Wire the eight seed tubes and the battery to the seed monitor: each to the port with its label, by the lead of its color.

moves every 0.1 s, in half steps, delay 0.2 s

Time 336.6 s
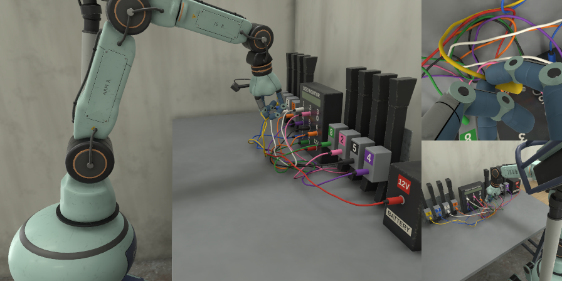C519 R541572501518597514579477557014t500528602i508498634m492498634e451492463

R548504505498556502500
R542510505498548500500
R542518503500534500500
R542524503500520500500
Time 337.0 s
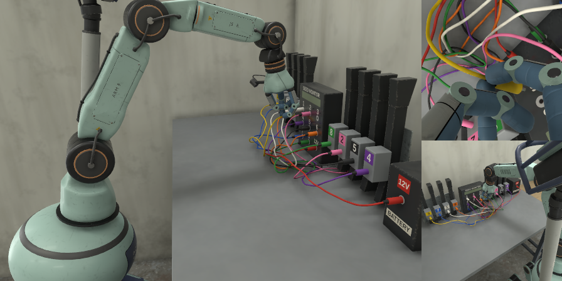C519 R552573502520598505596479521014t500528603i508498634m492498634e460497467

R542522503500510500500
R536514503
R522506502
hold
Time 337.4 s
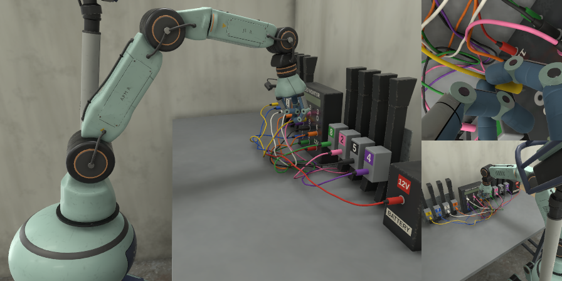C519 R561577502520598503597480512014t500528602i508498634m492498634e468503470

hold
hold
R506496498500500498500
R510492496500500496500
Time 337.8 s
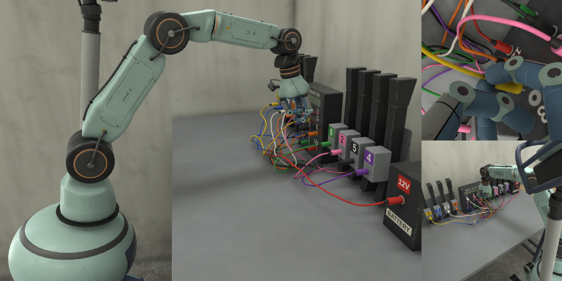C519 R561577502520598503597480512014t500528603i508498634m492498634e469504470

R512492496
R514496500
R514500502
R512500502
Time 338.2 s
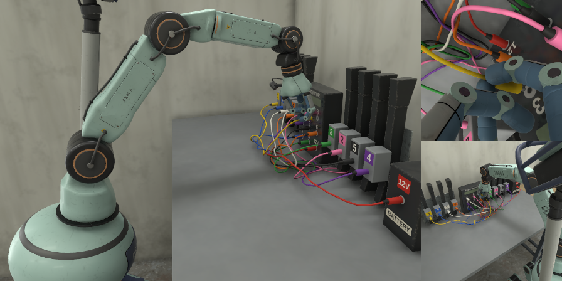C519 R564576502522598503597478512014t500528603i508498634m492498634e470505470

R510502500
R510500500
hold
hold
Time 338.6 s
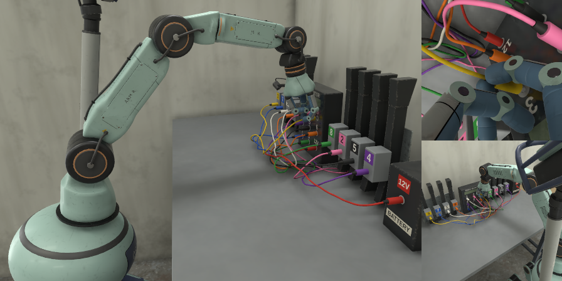C519 R566576502522598503597478512014t500528602i508497634m492497634e472506471

hold
R508502502502500482500
R512502502505500466500
R512498502505500462500
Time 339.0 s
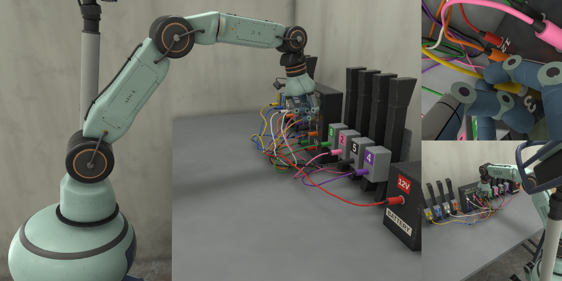C519 R567576502526596503596473512015t500528603i508495633m492495633e470505470

R518498502503500462500
R522498502503500464500
R524496502505498468500m517505492
R528496504504498480500i484507494
